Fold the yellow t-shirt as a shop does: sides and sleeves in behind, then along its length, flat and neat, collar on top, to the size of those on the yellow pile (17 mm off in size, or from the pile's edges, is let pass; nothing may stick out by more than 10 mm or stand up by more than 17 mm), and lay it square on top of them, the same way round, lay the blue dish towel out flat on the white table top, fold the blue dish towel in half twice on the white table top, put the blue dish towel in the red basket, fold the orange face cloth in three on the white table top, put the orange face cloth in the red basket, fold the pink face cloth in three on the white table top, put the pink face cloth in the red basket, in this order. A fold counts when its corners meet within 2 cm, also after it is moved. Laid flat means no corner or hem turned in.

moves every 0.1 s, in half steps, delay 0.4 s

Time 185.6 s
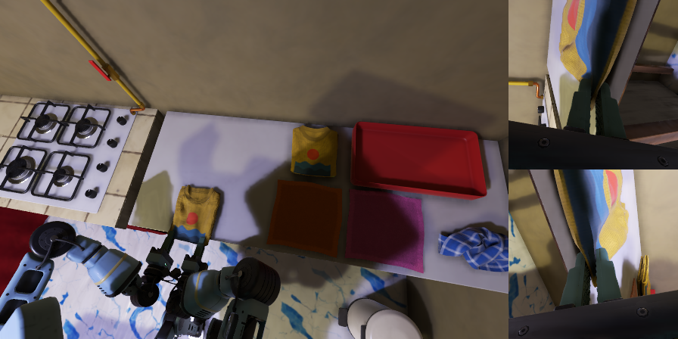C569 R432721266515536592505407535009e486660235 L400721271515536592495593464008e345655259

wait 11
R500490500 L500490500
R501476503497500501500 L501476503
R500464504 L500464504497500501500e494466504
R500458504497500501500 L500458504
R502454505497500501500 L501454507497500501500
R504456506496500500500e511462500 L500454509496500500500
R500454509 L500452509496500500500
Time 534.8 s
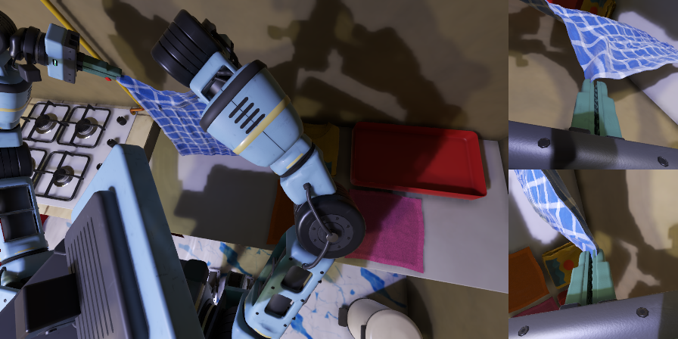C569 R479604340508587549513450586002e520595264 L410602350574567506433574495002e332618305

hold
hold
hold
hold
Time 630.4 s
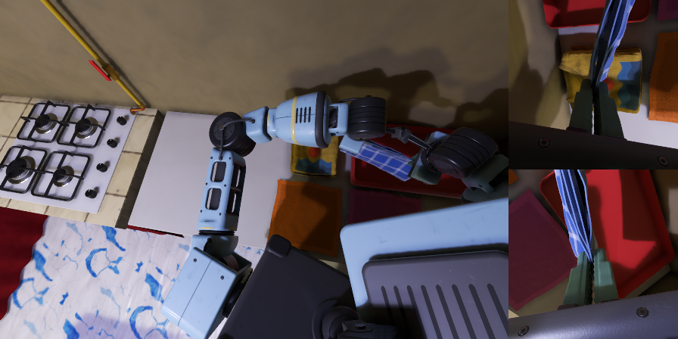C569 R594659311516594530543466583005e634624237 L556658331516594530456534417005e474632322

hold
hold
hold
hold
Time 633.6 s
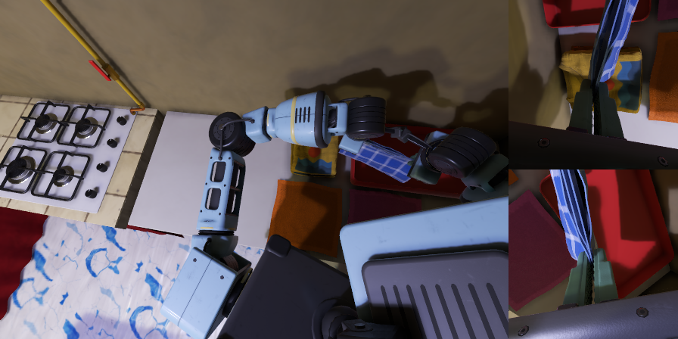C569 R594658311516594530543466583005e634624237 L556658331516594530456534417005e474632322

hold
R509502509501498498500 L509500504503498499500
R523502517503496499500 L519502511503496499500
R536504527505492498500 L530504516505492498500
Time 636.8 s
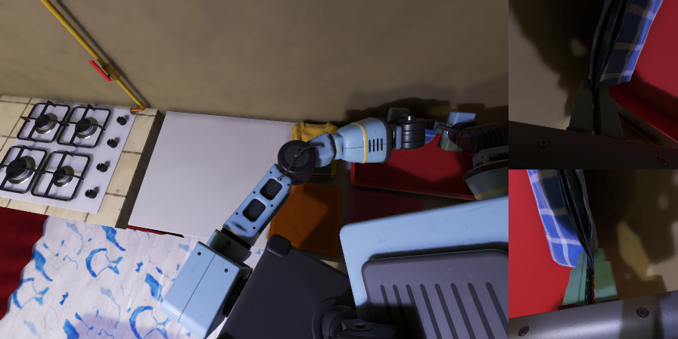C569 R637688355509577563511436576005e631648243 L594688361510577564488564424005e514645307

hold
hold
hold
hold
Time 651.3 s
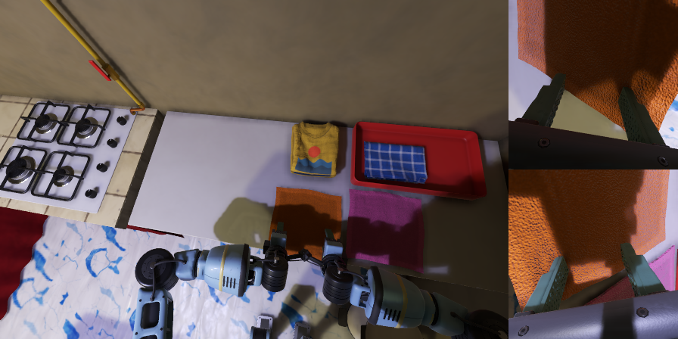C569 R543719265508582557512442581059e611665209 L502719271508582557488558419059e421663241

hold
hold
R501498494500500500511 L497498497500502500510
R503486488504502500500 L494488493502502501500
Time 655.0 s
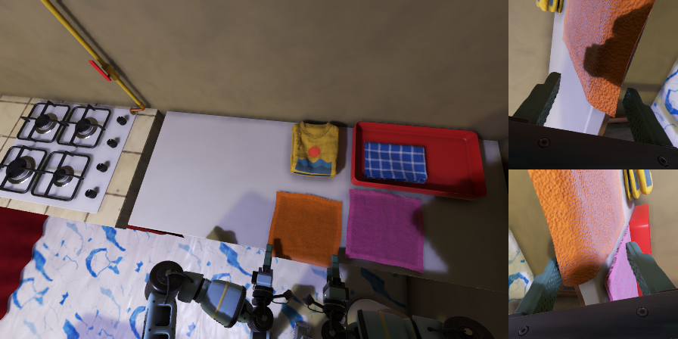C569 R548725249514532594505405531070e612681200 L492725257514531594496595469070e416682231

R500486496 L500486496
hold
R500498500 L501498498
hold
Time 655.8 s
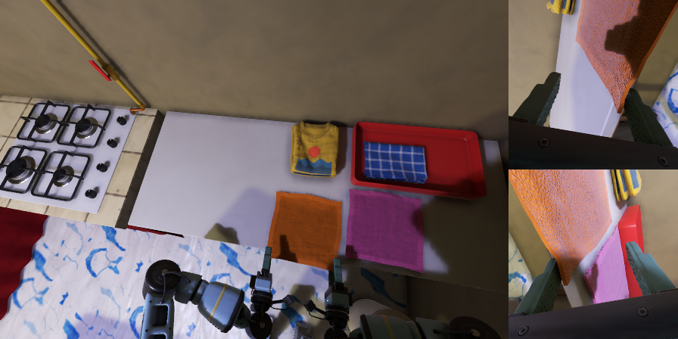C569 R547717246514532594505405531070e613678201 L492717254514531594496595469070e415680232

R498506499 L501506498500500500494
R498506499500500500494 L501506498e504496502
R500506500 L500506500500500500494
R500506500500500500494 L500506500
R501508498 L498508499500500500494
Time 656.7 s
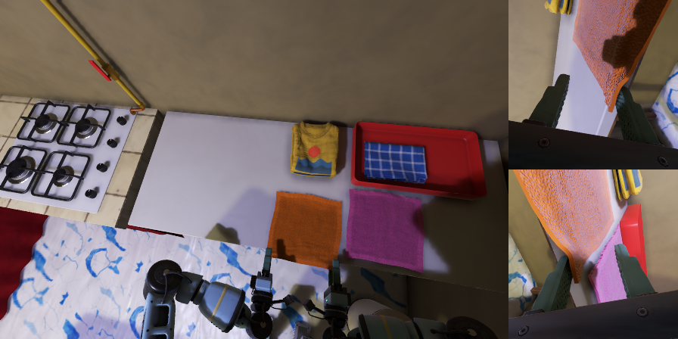C569 R547719246515531594505405531047e612680200 L492719254514531594496595470052e416681232

R500506500500500500494 L500506500
R500506500 L500506500500500500494
R501506498500500500494 L500506500
L500506500500500500494
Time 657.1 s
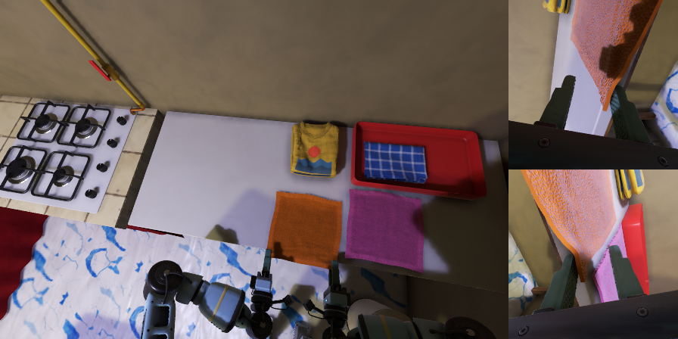C569 R547720246515531594505405531035e612680200 L491720254514531594496595470040e416681231

R500506500500500500494 L501506498
R500506500 L501504498500500500494
R498506499500500500494 L500506500
R498506499 L498506499500500500495
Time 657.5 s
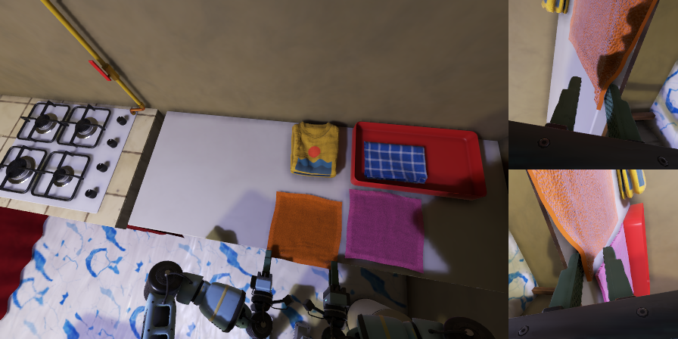C569 R547721245515531594505405531023e612681200 L491721254514531594496595470028e416682231

R500504500500500500497
L500500500500500500497
R501500498500500500497
L500500500500500500497
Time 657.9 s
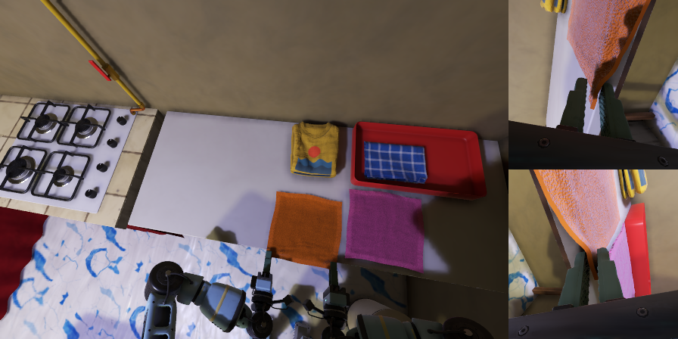C569 R547722245515531594505405530011e611682200 L492722254514531594496595470016e416682231

R500500500
hold
hold
R500500500500500500504
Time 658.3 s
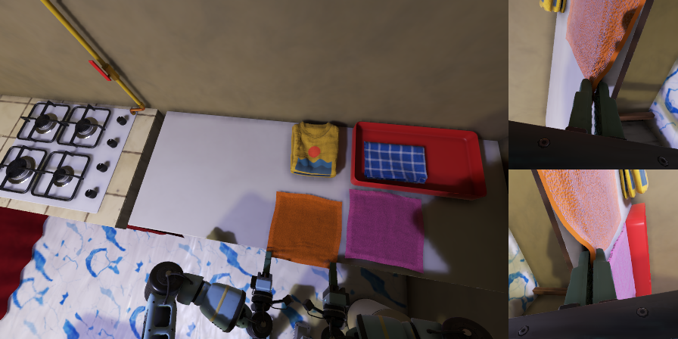C569 R547723245515531594505405530003e611682200 L491723254514531594496595470005e416683231

L500500500500500500504
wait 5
R500496500491500500500 L500496500493500501500
R501490498484500502500 L501490498483500503500
R501484498477500503500e514474508 L501484498476500505500
R499482497472500505500e513468510 L499482497472500505500e488472512
R499480497470500504500 L499482497470500504500e488468512
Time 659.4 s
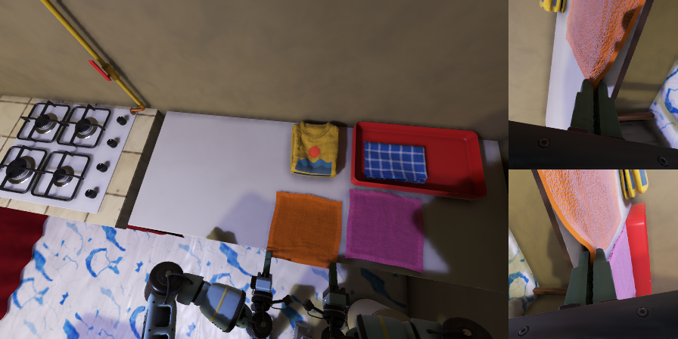C569 R547723245515531594505405530003e611682199 L491723254514531594496595470003e416683231

R501482498468500503500 L499482497468500503500
R501484498467498505500 L499482497467500505500
R499482497467500505500 L499482497467500505500
R499482497470500504500 L499482497469500506500
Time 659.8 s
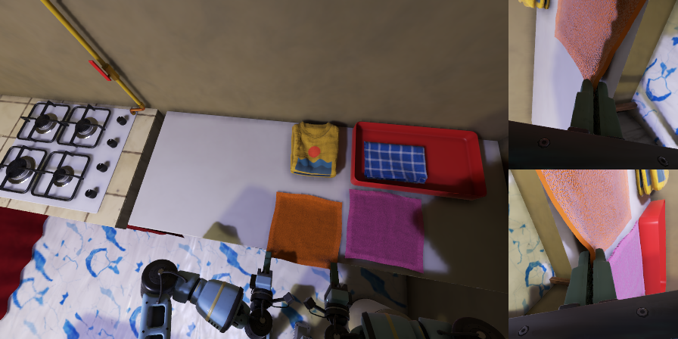C569 R547720245514548586508412548003e614677201 L491719253513548587493588452003e414679232

R499482497470500504500 L499482497469500506500
R501482498467500505500 L501482498467500505500
R501484498467500505500 L501484498467498505500
R501484498468500503500 L499484497469498506500
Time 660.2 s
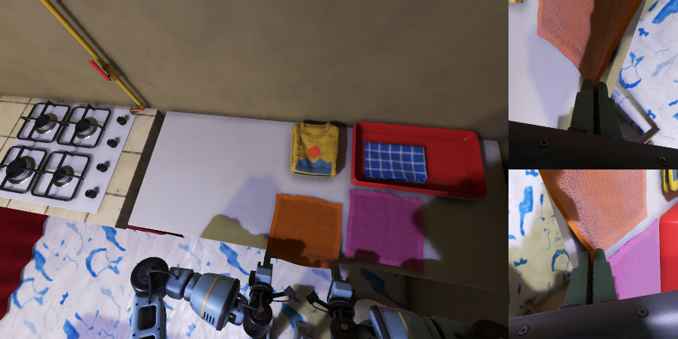C569 R547716244512566575510425565003e617671202 L491716253511565575491576435003e412673234

R501486498468500503500e502470510 L499484497470500504500e500472509
R501484498467500505500 L498484499468500503500
R501486498467500505500 L500484500467500505500
R501486498468500503500 L501486498467500505500
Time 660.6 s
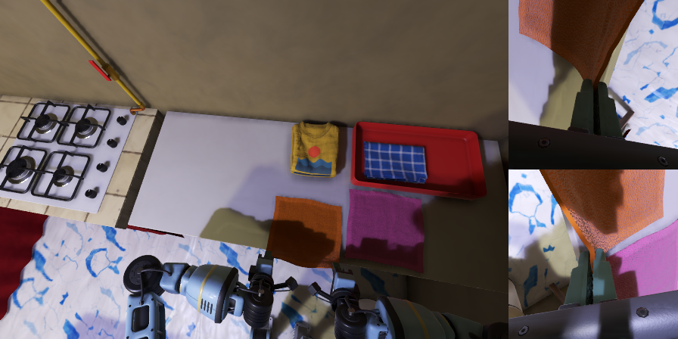C569 R547712244509583555513444582003e618665203 L491712252508583555488556418003e411668236

R501486498470500504500 L501486498467500505500
R500486500469500506500 L500486500470500504500
R500488500470500504500 L500486500470500504500
R500490500475500502500 L500488500476500505500
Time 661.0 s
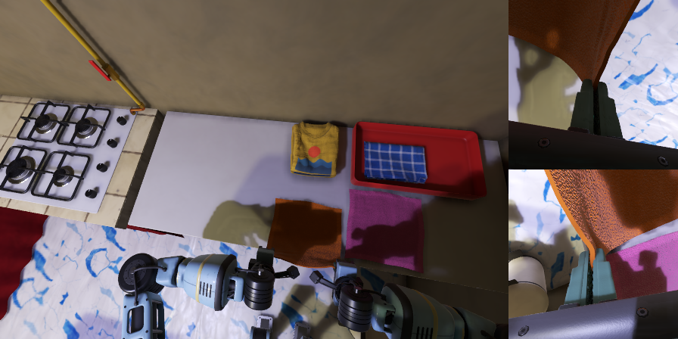C569 R547708243506594534514466593003e618660205 L491708252505594534486535407003e412663238

R500492500481500503500 L500492500483500503500
L501496498491500500500
hold
R499500497
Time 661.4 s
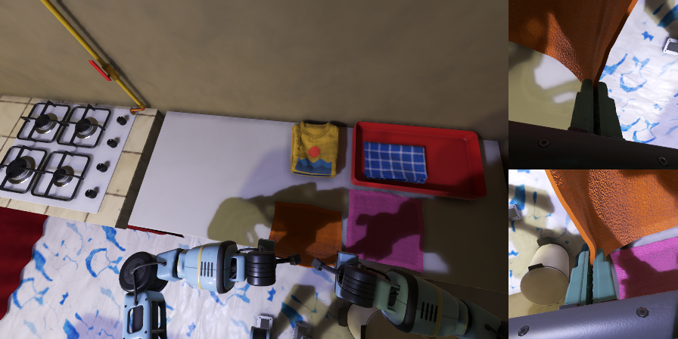C569 R547705243503599512515487598003e616657207 L491705252502599512486512402003e414660239

hold
R500500500
R500500500
R499500493497500501500 L499500493497500501500
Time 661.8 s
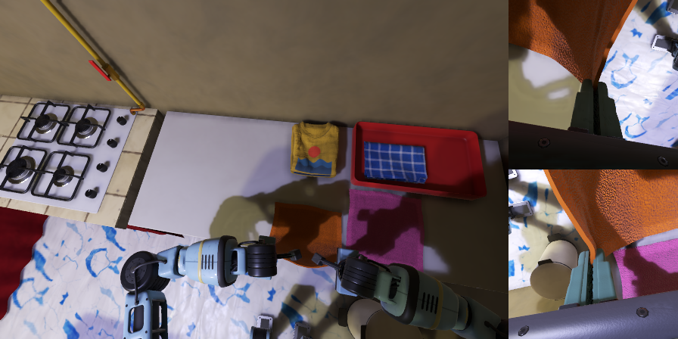C569 R547705243501600507515493599003e616657208 L491704251501600507486507401003e415660239

R498500484496500500500 L496500485495500502500
R497500477493500501500 L495500476493500501500
R495500472491500500500 L495500472493500501500
R496500474491500500500 L496500474493500501500
R497500481 L497500481493500501500
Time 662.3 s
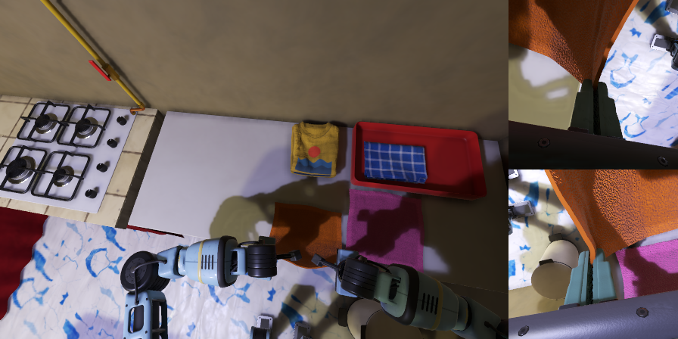C569 R547704242501600506515494599003e616657208 L491704251501600506486506401003e415660239

R499500493497500501500
R501500498
hold
hold
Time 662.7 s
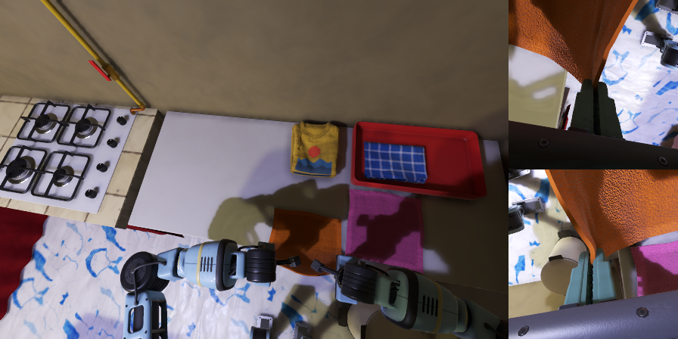C569 R546704237501600500515500599003e616657207 L490704245500600501486501401003e414661239

R501506503496500500500 L501506503496500500500
R501512507491500500500 L503512508493500501500
R502520510488500501500 L503520512488500501500
R503522512486500502500 L503522517484500502500
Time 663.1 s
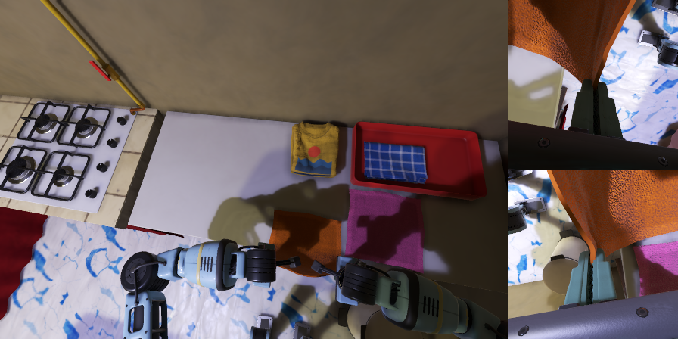C569 R546704236500600500515500599003e616658207 L490704245500600500486500401003e414661239

R504522515481500503500 L505522518481500503500
R504518520481500503500 L504518520483500503500
R504516521481500503500 L504516521481500503500
R504514521481500503500 L503514523481500503500
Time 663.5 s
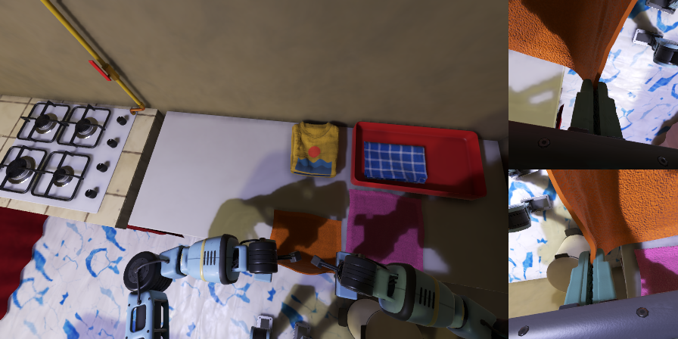C569 R546708238500600493515507599003e615659207 L491707247499600493486493401003e415662239

R503512523479500502500 L503512523480500504500
R505510524479500504500e475500517 L505510524479500504500
R505512524479500504500e473500516 L505510524479500502500e532496508
R503512523481500503500 L502512525481500503500e531488510
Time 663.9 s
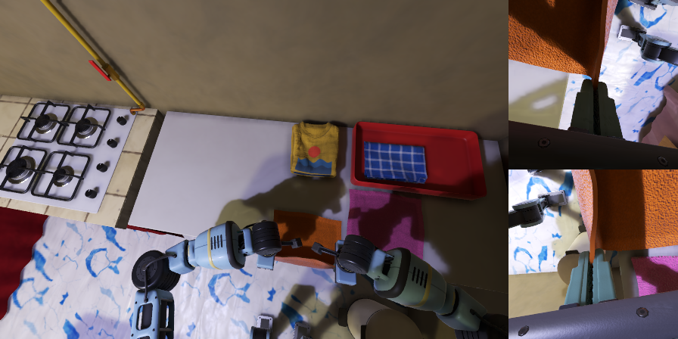C569 R547711241498598481515519597003e612661209 L491711250497598481486481403003e419664240

R502514521481500503500 L503514523481500503500e533484510
R504518521481500503500 L504516521481500503500e539496507
R504518521481500503500 L504516521483500503500e542502504
R503518519482500501500e461498518 L503518519483500503500
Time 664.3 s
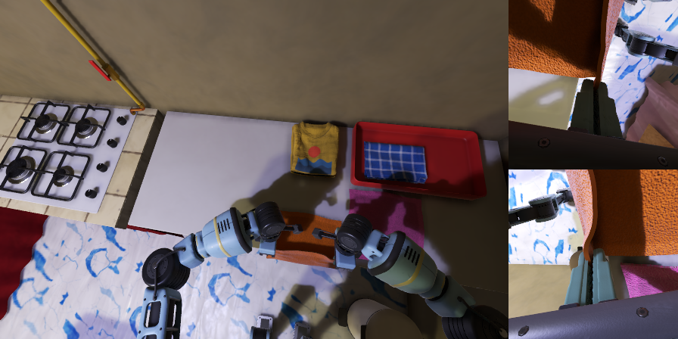C569 R548714247495593464514536592003e606662213 L492714256495593464486464408003e426665241

R502514514487500501500e468492516 L502516516486500502500
R502508510491500500500e477492512 L500510511490500502500
R502506505e489496506
R501502503497500501500
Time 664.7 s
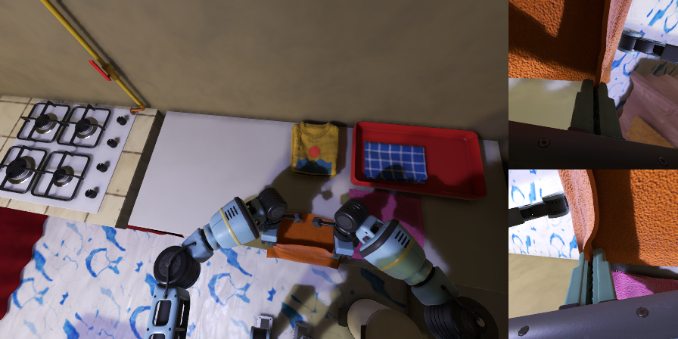C569 R549717251493588453513548587003e599663216 L493717260493588453487453413003e434663242

R500500500 L500500500
hold
hold
R502502501498500499500 L502502501497500501500
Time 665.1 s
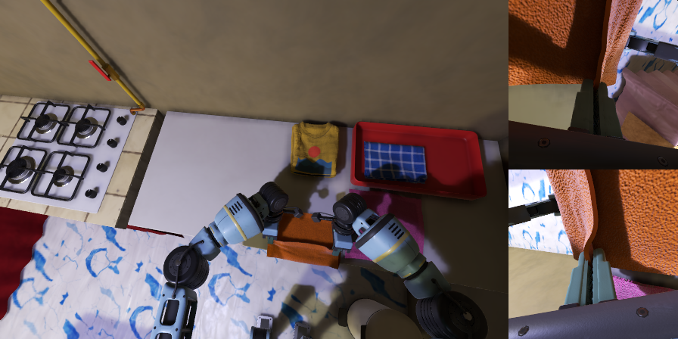C569 R549719254492584446513554583003e594662219 L493719263492584447488446417003e440664242

R505504504 L503504503496500500500
R506508505496500500500 L504508506496500500500
R506510505496500500500 L506510507496500500500
R505508504496500500500 L505508504497500501500
R503506503 L503506503
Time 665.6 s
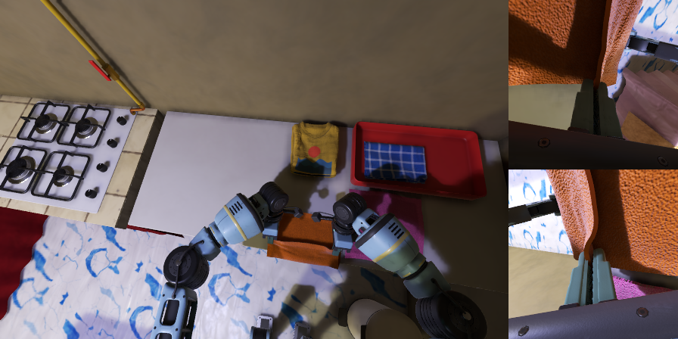C569 R549719254492584446513555583003e593662219 L493719263492584446488446417003e440664242

hold
hold
hold
L500500500497500501500
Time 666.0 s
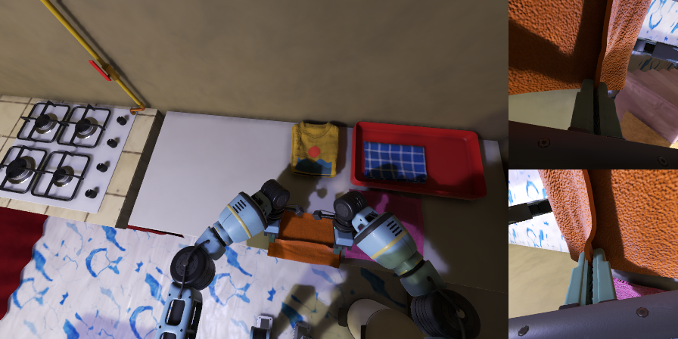C569 R550721255492582443513557581003e591663220 L494721264492582444488443419003e444665242

R500500500500500500519 L500500500497500501519
L500500500500500500500
hold
hold
hold
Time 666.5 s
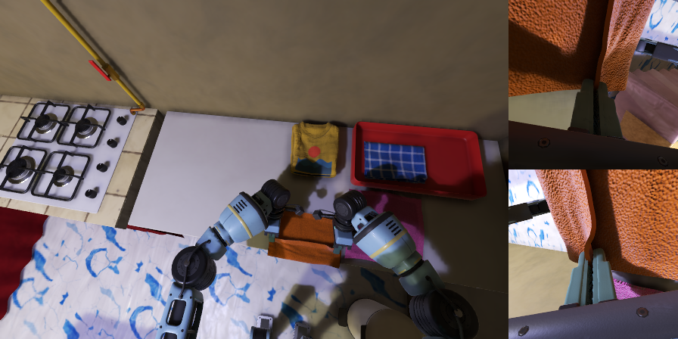C569 R550721255492582443513557581003e591663220 L494721264491582443488443419003e445665242

hold
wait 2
R501494507 L502494505
R502488514502500501500 L503488512503500499500
R505480524506500501500 L504480520507500499500
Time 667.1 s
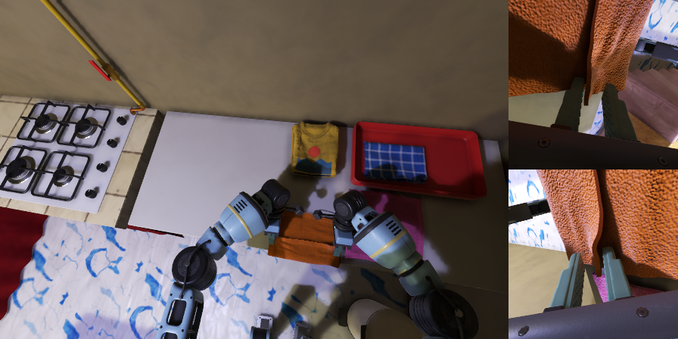C569 R550721255492582443513557581022e591663220 L494721264491582443488443419022e445665242

R506474527510500498500 L503474523509500500500
R503468523519500497500 L503470519519500497500
R500468515528500497500 L502468514528500497500
R502468510533500495500 L500468509531500494500
R500472504533500495500 L500470504531500494500
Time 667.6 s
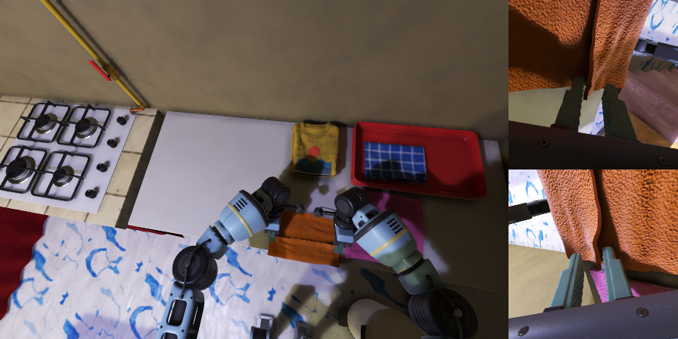C569 R551719258492583445513556582022e590662220 L495719267492583445488445418022e446663242

R501478503526500496500e536476488 L499478502526500496500e457480503
R499484502516500498500 L502484501517500497500
R500492500509500500500 L500492500508500497500
R500498500 L500498500503500499500
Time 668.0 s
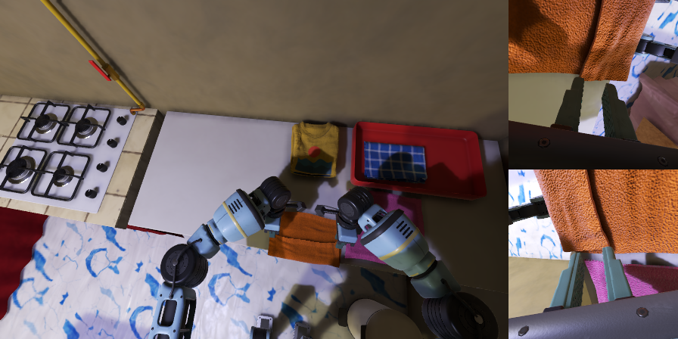C569 R551712261495592461514540591022e596657219 L495712270494592461487460409022e439659244

hold
hold
R499498497507500499540 L499500497507500499540
R499496493516500498540 L499498493516500498540
